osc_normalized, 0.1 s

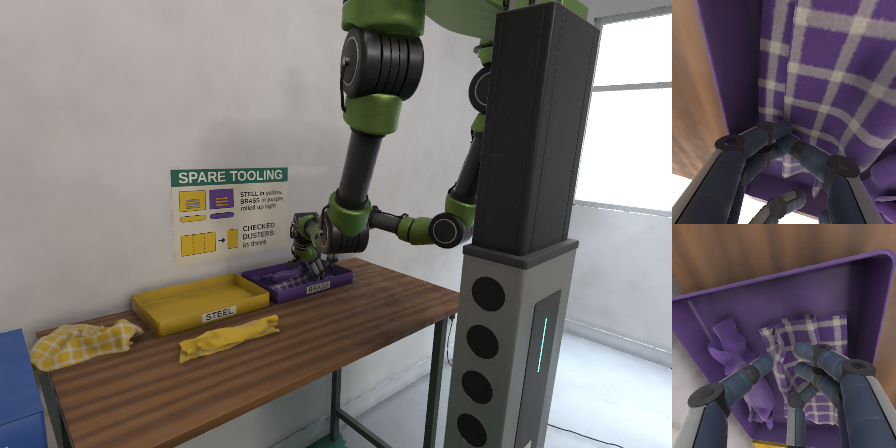R 622 -114 904, 20 18 -96, -98 10 -19, 21, tips 0 -20 145, 12 18 147, -12 18 147. L 579 -55 865, -14 -38 -92, 98 7 -18, 0, tips 0 1 142, 12 -1 145, -12 -1 145. Base. Camera -430 777 1344, 73 -66 -21, -66 -75 4

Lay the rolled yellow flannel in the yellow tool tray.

[0.000, 0.000, 0.004, 0.001, 0.010, 0.001, 0.67, 0.000, 0.000, 0.000, 0.000, 0.000, 0.000, 0.000, 0.000, 0.000, 0.000, 0.000, 0.000, 0.000, 0.000, 0.000, 1.00, 0.000, 0.000, 0.000, 0.000, 0.000, 0.000, 0.000, 0.000, 0.000, 0.000, 0.000, 0.000]
